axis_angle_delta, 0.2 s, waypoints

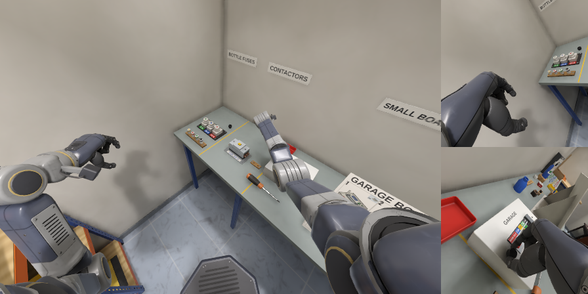R 560 -388 98, -3 -3 -100, -62 -78 4, 7, tips 14 31 124, 15 62 126, 7 45 63, -10 42 56, -22 42 51. L 468 283 346, 38 -6 -92, -91 14 -39, 32, tips 15 -15 125, 15 -78 126, 7 -44 74, -10 -40 66, -22 -39 59. Base. Camera 112 -12 724, 66 -10 -74, -15 -99 0

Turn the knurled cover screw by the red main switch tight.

right position: 0.0 0.2 0.0; rotation: 0.78 -0.15 -0.61 0.7; gripper: 0.0; thumb: 0.5 2.0 -0.7; index: 0.4 -2.0 -0.8; middle: 0.0 0.0 0.0; ring: 0.0 -0.1 0.0; little: 0.1 0.0 0.0
left position: 0.0 0.0 0.0; gripper: 3.1; thumb: 0.0 0.0 0.0; index: 0.0 0.0 0.0; middle: 0.0 0.0 0.0; ring: 0.0 0.0 0.0; little: 0.1 0.0 0.0
base: 0.0 0.0 0.0
